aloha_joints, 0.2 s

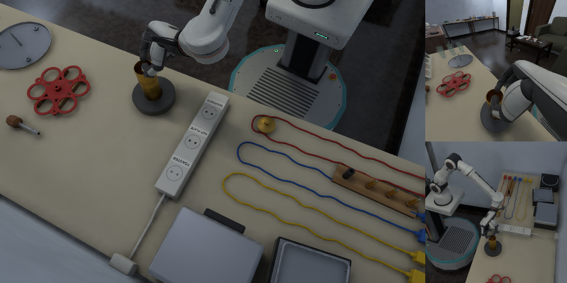R joints 5 29 100 -79 78 152, 638 -261 168, 43 -42 -80, -69 -72 0, 5, tips 24 47 154, 26 83 157, 9 64 89, -14 60 80, -31 59 72. Torso joints 496. Camera 986 249 859, -33 -27 -90, -56 83 -4
[0.084, 0.508, 1.752, -1.386, 1.370, 2.647, 0.04, 0.024, 0.047, 0.154, 0.026, 0.083, 0.157, 0.009, 0.064, 0.089, -0.014, 0.060, 0.080, -0.031, 0.059, 0.072, 0.496]

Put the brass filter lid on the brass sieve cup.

[0.062, 0.450, 1.793, -1.381, 1.401, 2.630, 0.09, 0.024, 0.043, 0.155, 0.025, 0.091, 0.156, 0.009, 0.063, 0.097, -0.014, 0.057, 0.088, -0.031, 0.057, 0.079, 0.496]
